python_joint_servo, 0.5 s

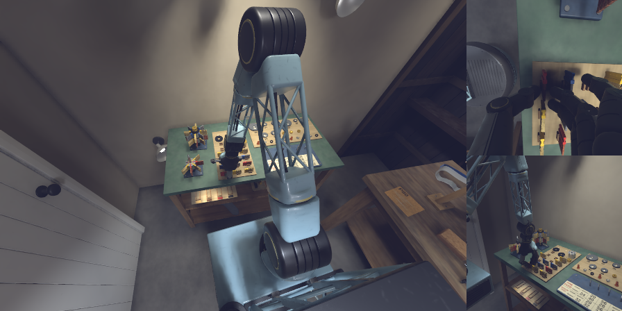R joints 1 38 8 132 16 4 -6, 550 76 51, 10 11 -99, 99 -11 9, 17, tips 0 -19 176, 30 79 178, 0 21 178, -30 19 178. Torso joints 559. Camera 13 184 904, 60 -16 -79, -26 -96 0
arm.servo_j([0.026, 0.657, 0.137, 2.307, 0.286, 0.072, -0.105])
arm.gripper.move(0.017)
arm.move_thumb(0.000, -0.019, 0.176)
arm.move_index(0.030, 0.079, 0.178)
arm.move_middle(0.000, 0.021, 0.178)
arm.move_ring(-0.030, 0.019, 0.178)
torso.move(0.559)

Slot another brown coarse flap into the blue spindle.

arm.gripper.move(0.000)
arm.move_thumb(0.000, -0.013, 0.176)
arm.move_middle(0.000, 0.008, 0.177)
